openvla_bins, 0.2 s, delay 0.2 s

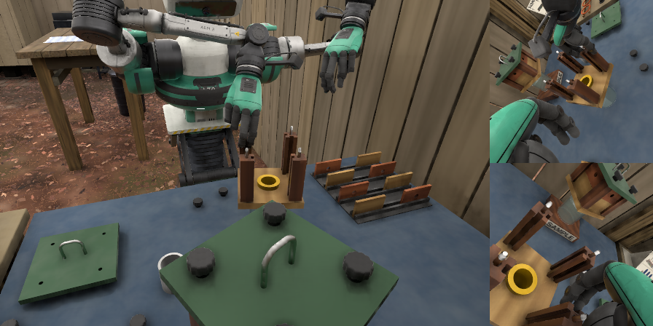R 1 -55 679, -16 84 51, -3 51 -86, 23, tips 15 27 124, 24 65 125, 7 66 125, -10 43 56, -22 42 51. L 232 -201 762, 10 90 42, 64 -38 67, 44, tips 15 -17 124, 24 -76 125, 6 -76 125, -10 -40 66, -21 -39 59. Base. Camera 513, 0 -86 -51

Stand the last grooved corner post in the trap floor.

128 127 127 128 128 128 67 127 122 129 128 132 129 128 131 128 128 128 128 128 128 128 128 129 128 128 127 128 85 128 127 128 128 130 128 128 129 128 128 128 128 128 128 128 128 128 128
